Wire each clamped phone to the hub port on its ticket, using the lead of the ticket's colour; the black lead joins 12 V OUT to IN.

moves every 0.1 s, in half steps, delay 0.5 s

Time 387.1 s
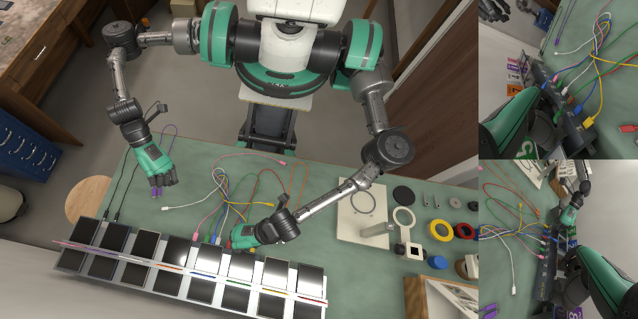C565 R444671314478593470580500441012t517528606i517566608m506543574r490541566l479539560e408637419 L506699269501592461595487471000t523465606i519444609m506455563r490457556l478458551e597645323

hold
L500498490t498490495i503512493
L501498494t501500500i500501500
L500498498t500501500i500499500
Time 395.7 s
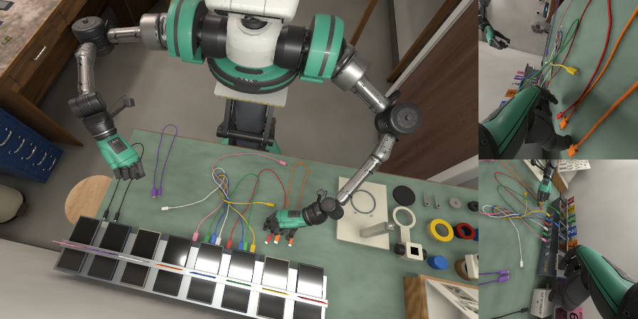C565 R420671319478593470580500441012t517528606i517566608m506543574r490541566l479539560e384638424 L535724283472581449593511465048t515496624i514410625m506456574r490459566l479461560e619655356

L515502495t502503501
hold
hold
hold
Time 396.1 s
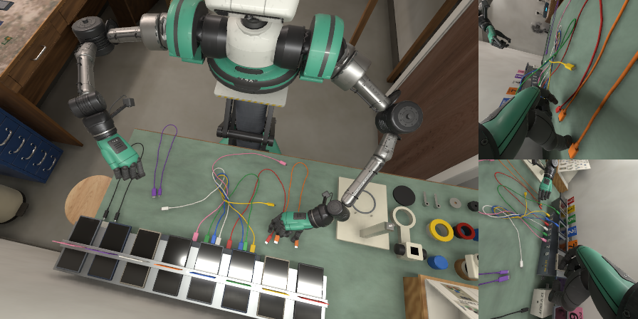C565 R420671319478593470580500441012t517528606i517566608m506543574r490541566l479539560e384638424 L540724281472581449593511465048t515496624i514410625m506456574r490459566l479461560e620655357

L502494500t503502500
L502486500
L500480500
L498478500t499499499
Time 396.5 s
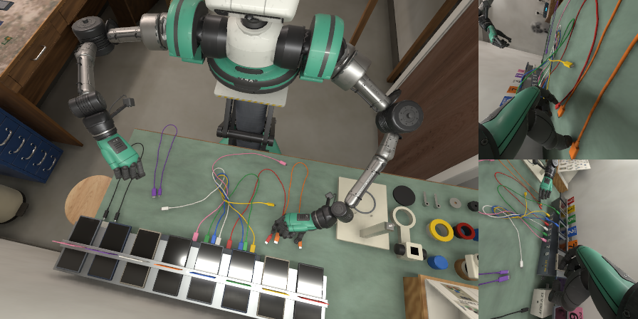C565 R420671319478593470580500440012t517528606i517566608m506543574r490541566l479539560e384638424 L542724281472581449593511465049t514497625i514410625m506456574r490459566l479461560e620655358

L497480497499500496500
L498488490496500491500
L497496484494500483500t499499500
L496498480493500479500
L496500480491498479500
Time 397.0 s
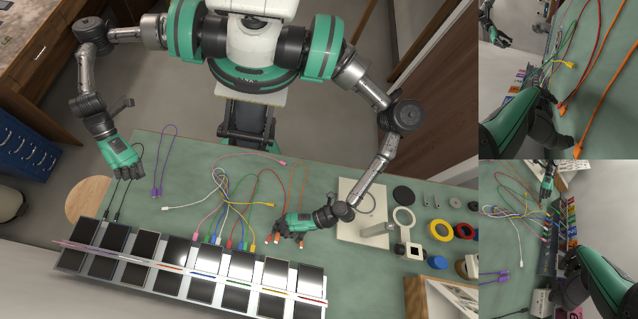C565 R420671319478593470580500441012t517528606i517566608m506543574r490541566l479539560e384638424 L543723280472581449593511465050t517498625i514410625m506456574r490459566l479461560e621654358

L498502482492498481500
L500504490495500489500e491490486
L500510498
L500518500
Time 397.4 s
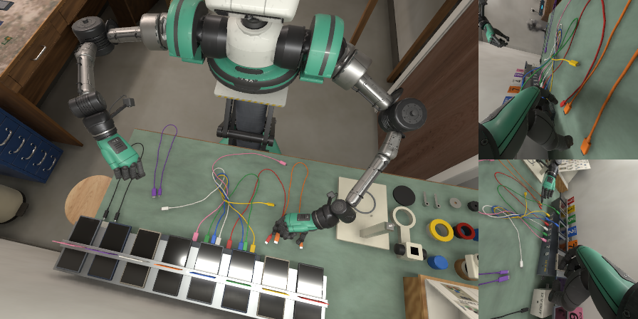C565 R420671319478593470580500440012t517528606i517566608m506543574r490541566l479539560e384638424 L543720279476582448594506465049t516497624i514410625m506456574r490459566l479461560e621652357

L500522502
L500518500
L500514500
L502510500i501501500
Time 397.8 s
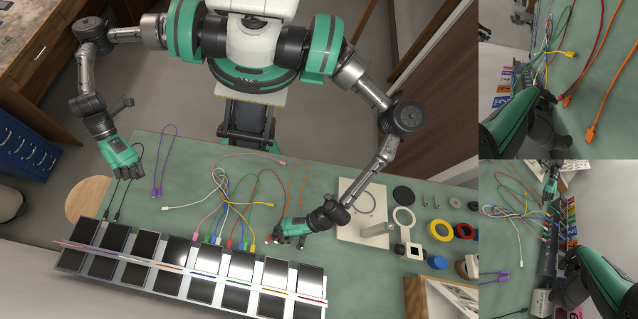C565 R420671319478593470580500440012t517528606i517566608m506543574r490541566l479539560e384638424 L542720275488582443593490466048t515496624i514410625m506456574r490459566l479461560e618650353

L504502501
L513502501
L516502500
L521502502i502502501
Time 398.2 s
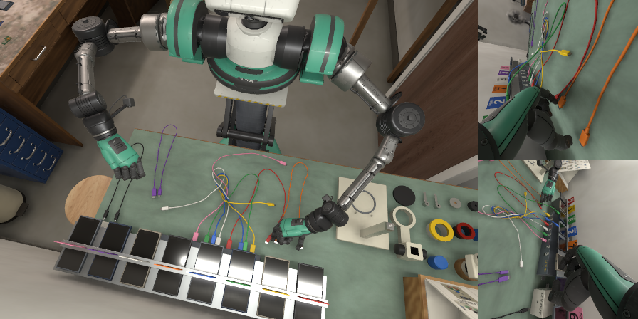C565 R420671319478593470580500441012t517528606i517566608m506543574r490541566l479539560e384638424 L542724275488582443593490466049t515496624i514409625m506456574r490459566l479461560e617652353

L523502501
L521502502
L516502500i502503501
L510502500
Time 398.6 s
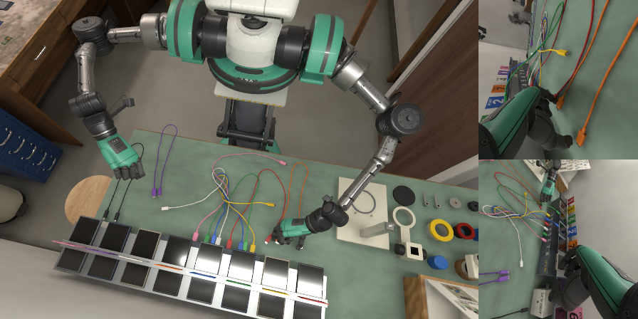C565 R420671319478593470580500440012t517528606i517566608m506543574r490541566l479539560e384638424 L543725275488582443593490466049t515496624i514409625m506456574r490459566l479461560e618652353

Li502504501
hold
Li502505500
L502504500500498498500t500500499i501503500
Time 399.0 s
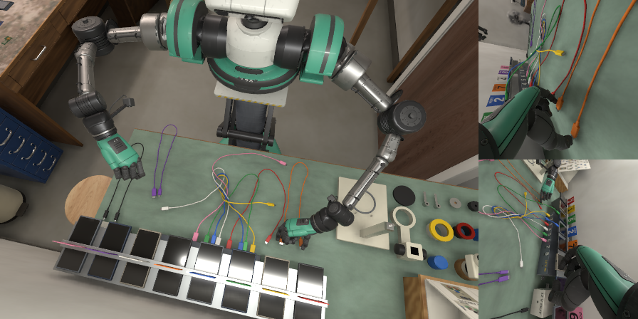C565 R420671319478593470580500440012t517528606i517566608m506543574r490541566l479539560e384638424 L547725275488582443594490466049t515496624i514408625m506456574r490459566l479461560e619652355

L495504503500494502500t500495494i500507491
L485504507504488507500t501489486i501512484
L480502511504486509500t501489484i501511483
L480500511502486510500t501491488i501509490
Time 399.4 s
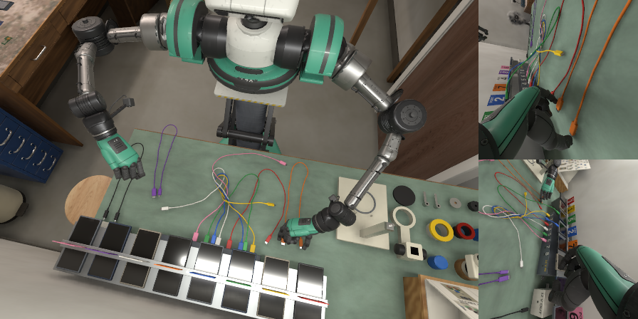C565 R420671319478593470580500440012t517528606i517566608m506543574r490541566l479539560e384638424 L548725275488582443593490466049t515496624i515408626m506456574r490459566l479461560e620652355

L480500511502486510500t501490494i501510497
L480500511502486510500t501491498i501505500
L487500507t500496499i501505500
L497500503500496502500i500503500
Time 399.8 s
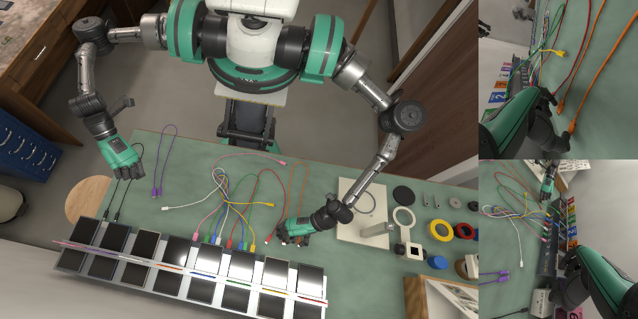C565 R420671319478593470580500441012t517528606i517566608m506543574r490541566l479539560e384638424 L546725276488582444596494471034t516487615i516420614m506456574r490459566l479461560e620652356

hold
Lt500499500
Lt500499500i500502499
Lt501492498i502509497m500500498r500500498l500499498
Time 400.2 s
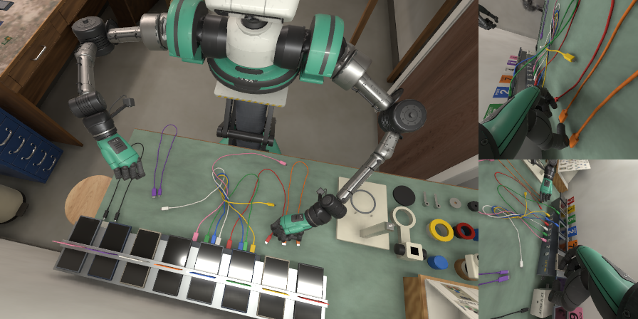C565 R420671319478593470580500441012t517528606i517566608m506543574r490541566l479539560e384638424 L542726278488582444598501481019t517476606i517430608m506456574r490459566l479461560e620653356

Lt500499500i500501500m500500501r500501500l500499500
Lt500499501i499498501m500500501r500500501l500500501
L500504500r500500501
L500510500
L500516500i500499500
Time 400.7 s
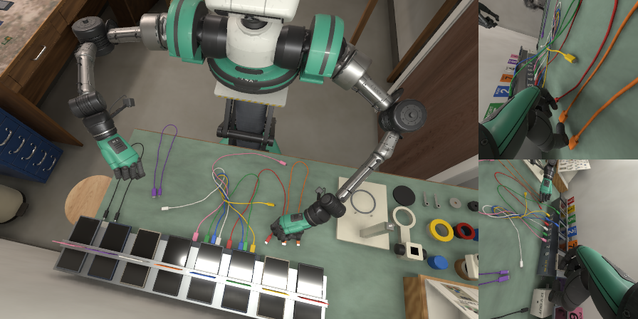C565 R420671319478593470580500441012t517528606i517566608m506543574r490541566l479539560e384638424 L542726279488582444598502482016t517476606i517433608m506456574r490459566l479461560e621652357

L500520500
L500518500
L500514500
L502514500t502501500
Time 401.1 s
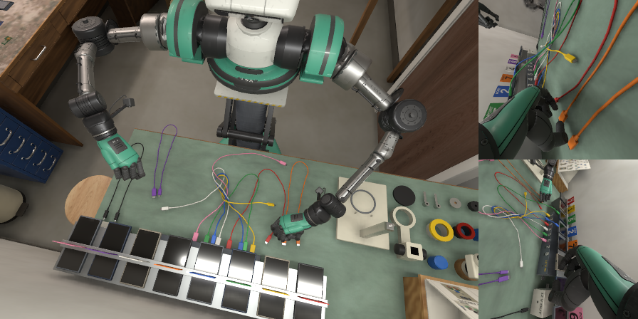C565 R420671319478593470580500441012t517528606i517566608m506543574r490541566l479539560e384638424 L542726278488582444598502482013t517473606i517433608m506456574r490460566l479461560e621653357

Lt503501500
Lt504501500
hold
hold
